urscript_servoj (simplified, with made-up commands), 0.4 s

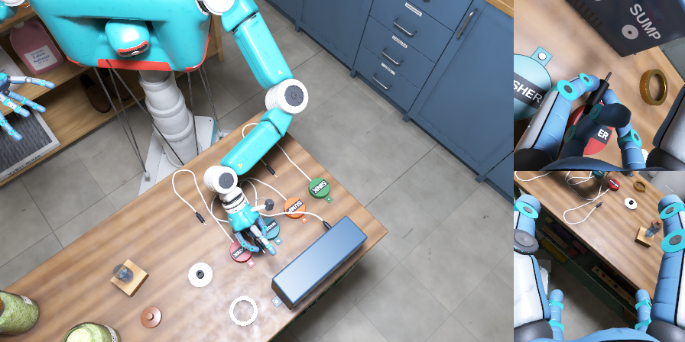R joints 38 54 -11 131 94 -71 111, 387 -142 328, 24 81 -54, 78 -49 -39, 126, tips 0 -73 123, 72 0 123, 0 72 123, -72 0 123. L joints 39 43 -42 86 9 -81 -96, 597 409 62, 56 49 -66, 48 46 75, 66, tips 0 97 106, 9 0 125, 0 17 79, -11 0 125. Torso joints 469. Base. Camera 885 437 1086, -44 -4 -90, -8 100 -1
right: servoj([0.6631, 0.9410, -0.1839, 2.2780, 1.6390, -1.2398, 1.9378])
right: rq_move(0)
right: set_thumb([0.000, -0.073, 0.123])
right: set_index([0.072, 0.000, 0.123])
right: set_middle([0.000, 0.072, 0.123])
right: set_ring([-0.072, 0.000, 0.123])
left: servoj([0.6795, 0.7551, -0.7392, 1.5018, 0.1522, -1.4139, -1.6750])
left: rq_move(121)
left: set_thumb([0.000, 0.097, 0.106])
left: set_index([0.009, 0.000, 0.125])
left: set_middle([0.000, 0.017, 0.079])
left: set_ring([-0.011, 0.000, 0.125])
set_torso([0.469])
set_base([0.000, 0.000, 0.0000])

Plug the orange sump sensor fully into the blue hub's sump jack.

left: servoj([0.7139, 0.7485, -0.7331, 1.3886, 0.1828, -1.3275, -1.7162])
left: set_thumb([0.000, 0.098, 0.106])
left: set_index([-0.005, 0.000, 0.117])
left: set_ring([0.003, 0.000, 0.118])
set_base([0.000, 0.000, 0.0004])
